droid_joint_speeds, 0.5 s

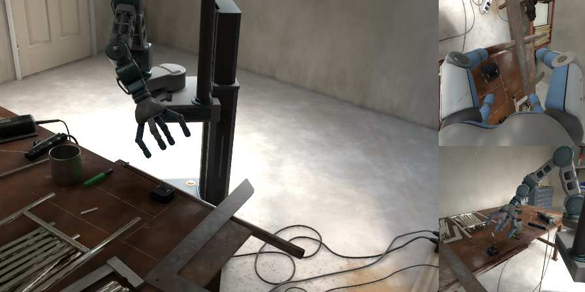R joints -35 -41 16 124 -34 12 11, 113 532 188, -45 49 -75, 27 87 41, 128, tips 0 -73 158, 74 0 158, 0 74 158, -74 0 158. Torso joints 535. Camera 235 1926 1002, -18 -84 -50, -98 17 7

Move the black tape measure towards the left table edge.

[-0.02, 0.13, 0.53, -0.42, -0.09, 0.06, -0.46, 0.38, 0.000, 0.029, 0.000, -0.038, 0.000, 0.000, 0.000, -0.040, 0.000, 0.040, 0.000, 0.000, 0.000]
